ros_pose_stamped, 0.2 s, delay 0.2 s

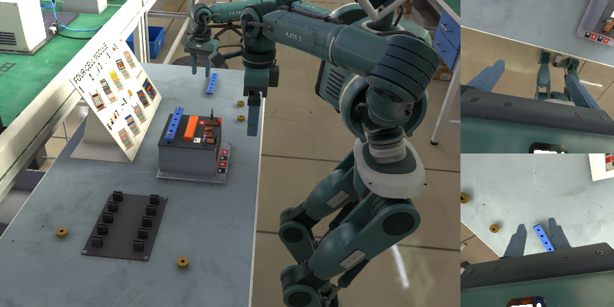R 520 -393 123, 0 0 -100, 96 -26 0, 40. L 328 257 330, 0 0 -100, 0 -100 0, 110. Base. Camera 336 1124 824, 4 -82 -57, -100 -7 4
right_pose: {position: {x: 0.5199, y: -0.3926, z: 0.1235}, orientation: {x: 0.795, y: 0.607, z: 0.000, w: 0.002}}
right_gripper: {position: 0.0403}
left_pose: {position: {x: 0.3284, y: 0.2566, z: 0.3299}, orientation: {x: 1.000, y: 0.001, z: 0.000, w: 0.000}}
left_gripper: {position: 0.1100}
base: {forward: 0.0000, left: 0.0000, turn_left: 0.000}

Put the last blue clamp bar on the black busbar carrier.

right_pose: {position: {x: 0.5011, y: -0.4956, z: 0.0921}, orientation: {x: 0.737, y: 0.676, z: 0.001, w: 0.000}}
base: {forward: 0.0000, left: -0.0002, turn_left: 0.000}
